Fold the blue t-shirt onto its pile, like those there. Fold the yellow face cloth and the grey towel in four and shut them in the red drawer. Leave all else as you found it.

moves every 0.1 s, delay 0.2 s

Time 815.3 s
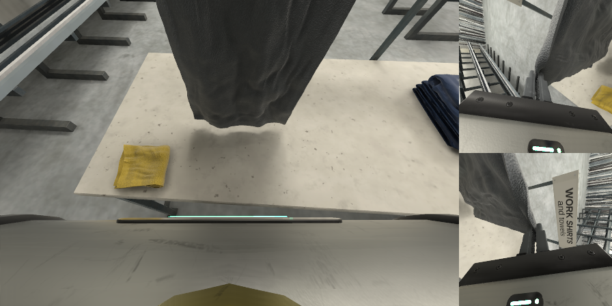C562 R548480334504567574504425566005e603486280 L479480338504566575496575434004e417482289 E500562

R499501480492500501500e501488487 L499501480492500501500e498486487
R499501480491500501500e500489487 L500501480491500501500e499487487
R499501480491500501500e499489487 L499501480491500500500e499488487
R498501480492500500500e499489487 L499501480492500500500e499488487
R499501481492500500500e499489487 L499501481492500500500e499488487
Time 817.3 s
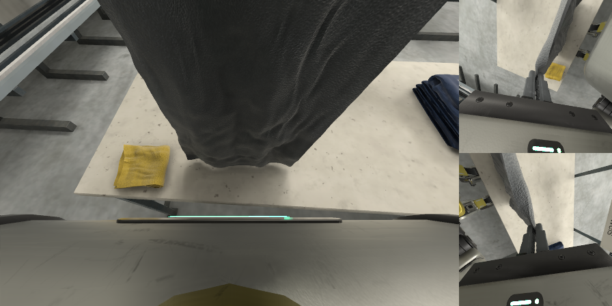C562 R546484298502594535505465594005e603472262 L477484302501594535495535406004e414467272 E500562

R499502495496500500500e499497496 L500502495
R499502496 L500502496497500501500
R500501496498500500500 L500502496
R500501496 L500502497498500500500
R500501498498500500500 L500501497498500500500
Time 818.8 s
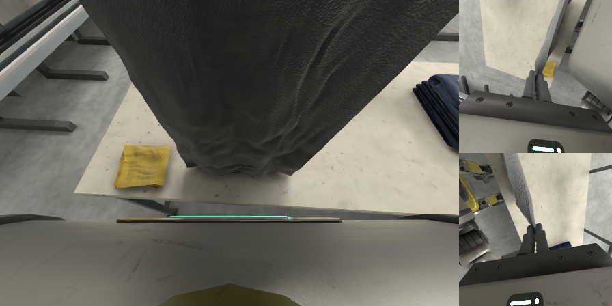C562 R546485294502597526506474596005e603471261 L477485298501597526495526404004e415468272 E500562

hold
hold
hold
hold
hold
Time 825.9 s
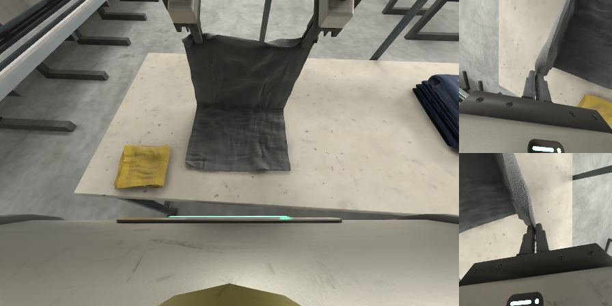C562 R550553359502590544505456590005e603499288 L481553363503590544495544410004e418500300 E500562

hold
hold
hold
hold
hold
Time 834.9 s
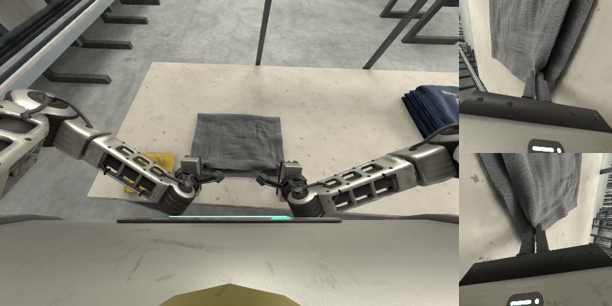C562 R544626301504571571504429571005e606559280 L474626305504571570496571429004e413556295 E500562

R499500496e502504495 L499500496e496508493
L499500497e496506494
R500500499 Le497504496
R500500499500500500504 L500500500500499500510
R500499500 L500499500500499500505
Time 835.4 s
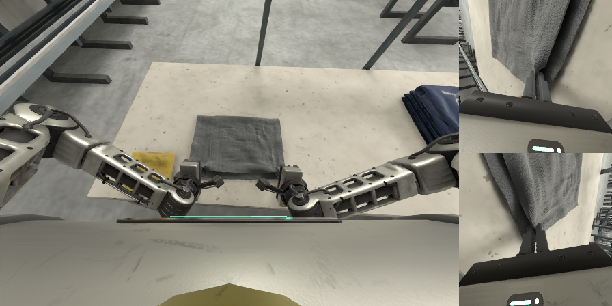C562 R544626299504570571504429570005e606561278 L474626303504571571495571430004e411560292 E500562

R500499500499500500507 L500499500500500500509e497503496
R500498500 L500498500
R500497500500500500508 L500498500500500500516
L500497500
R500498500
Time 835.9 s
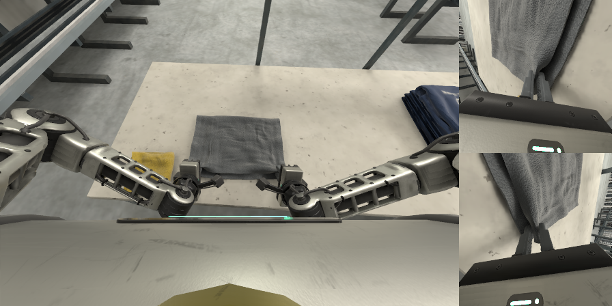C562 R544625299504571570504430571024e607560278 L474625303503571571496571429008e410560291 E500562

L500499500
hold
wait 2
R500500499498500501500 L500500498498500500500
R500500497495500501500 L500500496495500500500
R500500494494500500500 L500500494494500500500
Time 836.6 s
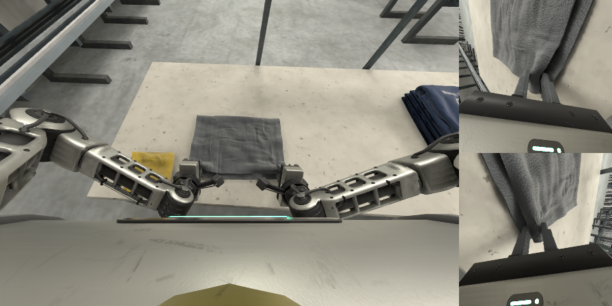C562 R544624299504571570504430571024e607560278 L474624303503571570496571429024e410560291 E500562

R499499492494500500500 L499499493494500500500
R498498491494500500500 L499499492494500500500
R498498491494500501500 L500498491494500501500
R499498491494500501500 L500498491494500501500
R499498491494500500500 L500497491494500500500
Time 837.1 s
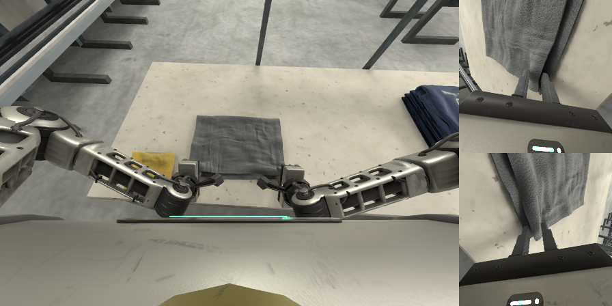C562 R543624295504578562504438578024e608558278 L474624299503578562496562422024e409559291 E500562

R499498493494500500500 L499497492494500500500
R498497494493500500500 L499497494494500500500
R498496496492500500500 L500497496493500501500
R496496497492500500503 L500497497492500501503
R494496497492500501500 L500496497491500500500
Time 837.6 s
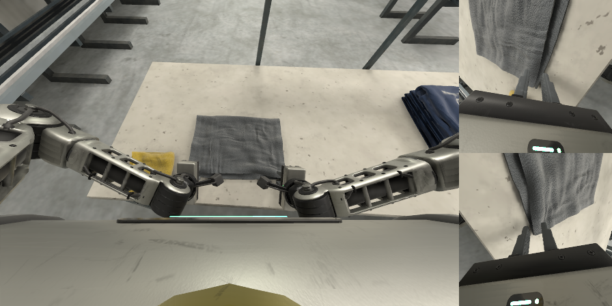C562 R543622291503585552505448585024e609556279 L474622295503585553496553415024e407557291 E500562

R492495497492500501500e495494509 L499495496491500500500
R490494497492500501500 L500494496492500501500
R488493498491500500500 L500493497492500501500
R487492497491500500500 L500492497491500500500e498487504
R487491498492500501503 L500491498491500500503
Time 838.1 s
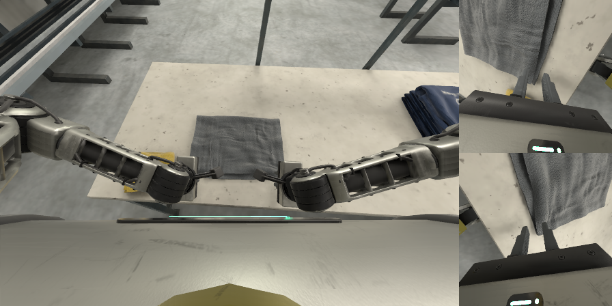C562 R539620290502592539505461592027e606554283 L474620293501592539495539408027e406552292 E500562

R486491498492500501500 L500491498492500501500
R486491499492500500500 L500491498492500500500
R491494499495500500500 L500495498495500500500
R497498500
L500500500
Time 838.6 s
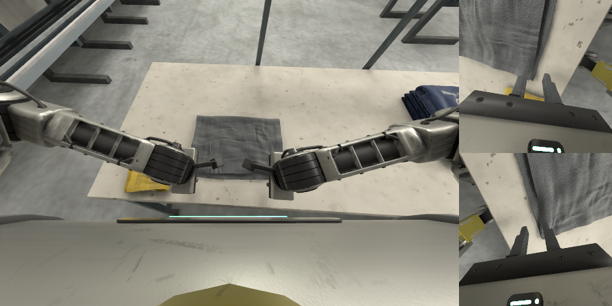C562 R531615289501597524505476597030e601553289 L474615292501597525495525403030e404547293 E500562

hold
hold
hold
R496499502499505501500 L498496509498494499500
R492497505497511502503 L497493518497488498503
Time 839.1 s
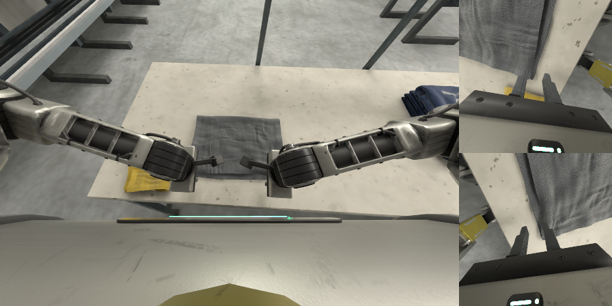C562 R531615289501597524505476597030e601553289 L473615292501597525495525403030e404547294 E500562

R490495506497513502500 L496491523497485498500
R489495506497512502500 L496491522496485498500
R489496506497512502500 L496492522496485498500
R488496506498513503503 L497492522496485498500
R488495506498513503500 L497492522497485498500
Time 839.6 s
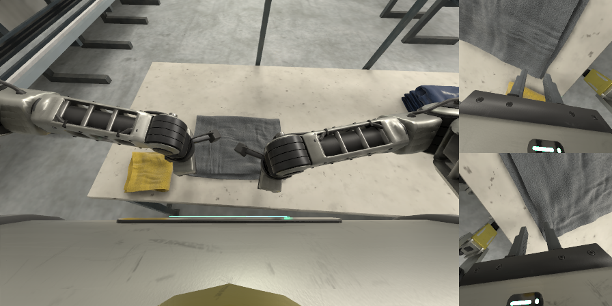C562 R526613292502598518527482595033e596555291 L471611303499598518520518404033e401543293 E500562

R487495505497513502500 L497492521497485498504
R486496505497512502500 L497493521496485498500
R485496506497512502500e487502507 L497494521496485497500
R485496506497513502500e487501507 L498494521497486498500
R485495505498513502504 L499494521497486498503
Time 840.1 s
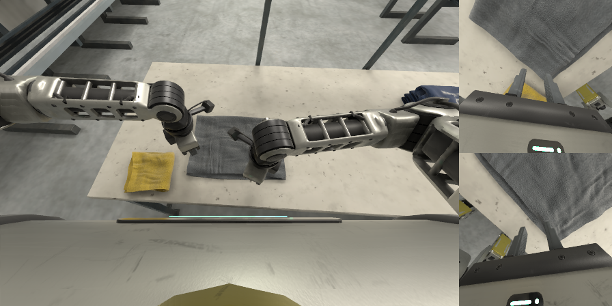C562 R519611294502599513549488586036e590557294 L470607314499599511547510412037e401541293 E500562

R485496504498512503500 L500495520496485498500
R484495505498512503500 L500495520497485498500
R483495505498513501500 L500495521498486498500e505496505
R483495505499513499500 L500496523498487498500
R482496505499513499500 L500496524498487498500
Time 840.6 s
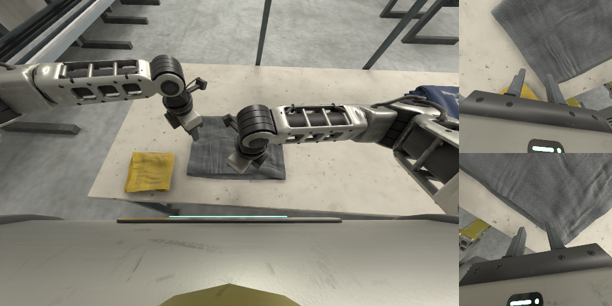C562 R511608297501600508568493573040e582559297 L470604325501600505569503427040e403540295 E500562

R482496506500514499500 L500496524498487498503
R481495505500514499500e477495509 L500496525499487498500
R480495505500513499503e477489511 L501496526499487498500
R479495505500513499500e476491509 L501496526499487497500
R479496505499514499500e476491508 L501496526498487497500
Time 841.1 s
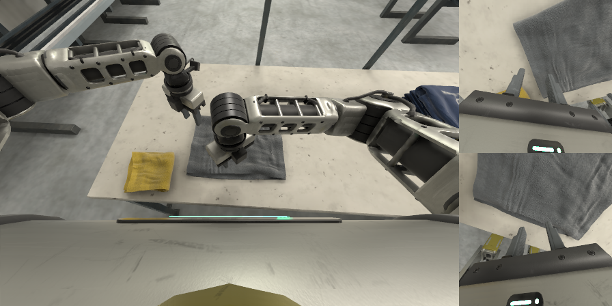C562 R501606300505600507584492554043e570558301 L470602339503600502584498446043e408539298 E500562

R478495505499514499500e476489508 L501496524498487498500
R477495505500513499500e475491506 L501496523499487498500
R476495504500513499500e474490505 L501497521499487498500
R476495504500513499503e474489504 L500498519499487498503
R475495505500514499500e474490502 L501498516498487498500
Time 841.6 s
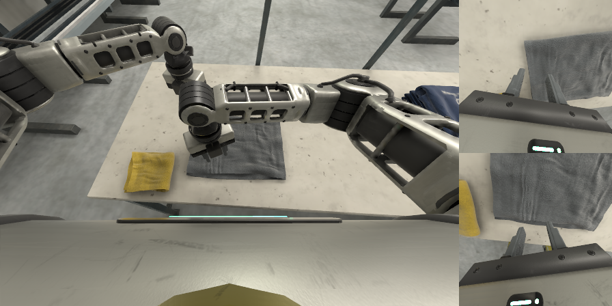C562 R489603302509600504595490531043e556553305 L470600351508600500595493468043e414539302 E500562

R475496505499514499500 L501498513498487498500
R474496504499513500500 L501499509499487498500
R473495504500513500500 L500500506499488498500
R472495504500513499500 L500500503499492499500
R474495504500513499500
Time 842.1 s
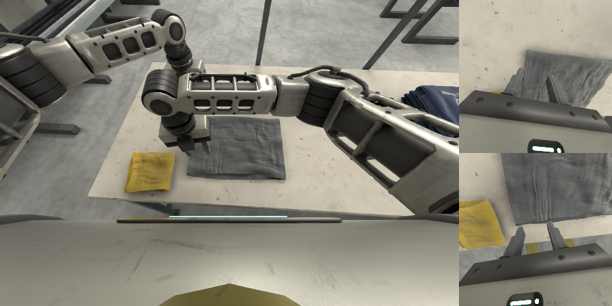C562 R475601305511599501599489506046e541550304 L471600357512599499599488492046e418540303 E500562

R484497502500508500500
R494499501
hold
hold
L500500500
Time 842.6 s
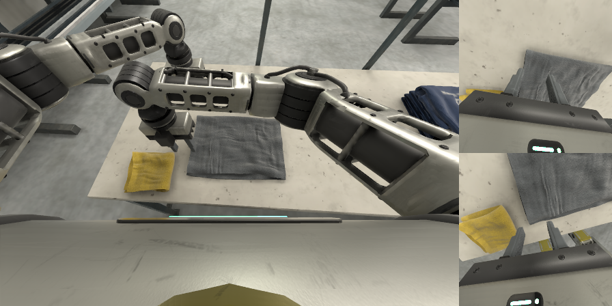C562 R468600306512599499599488494046e533549302 L471600358512599499599488494046e418540303 E500562

R500504500e500503501 L500504500e499503500
R500512500e500510501 L500512500e499511500
R500520500e500518500 L500520500e499519500
R500525500e500523499 L500525500e500523500
R500526500e500524499 L500526500e500524500
R500525500e500523499 L500525500e500524500
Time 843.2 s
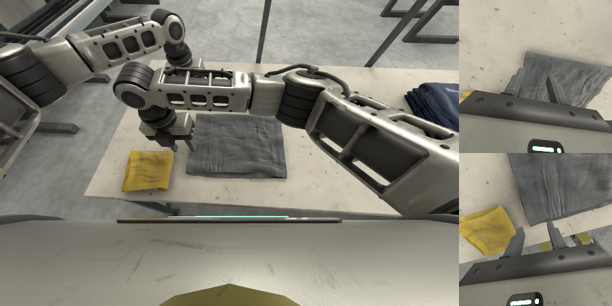C562 R468600306512599499599488495046e533550302 L471600358512599499599488494046e418541303 E500562

R500522500e500521500 L500522500e500522500
R501521500e500521500 L501521500e500521500
R501520500e500521500 L501520500e499520500
R500519500e499520500 L500519500e499520500
R500514500e499517501 L500514500e498518500
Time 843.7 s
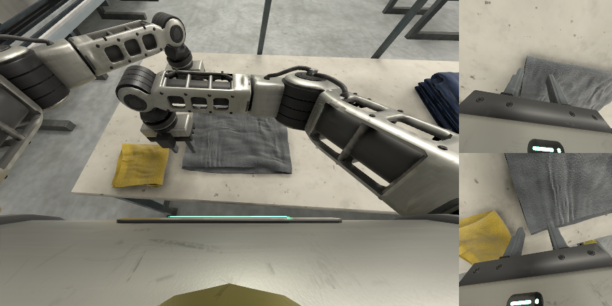C562 R468601306512599499599488495046e533551302 L471601358512599499599488494046e418541303 E500562

Re499510501 L500507500
R500501500
hold
hold
L500501500
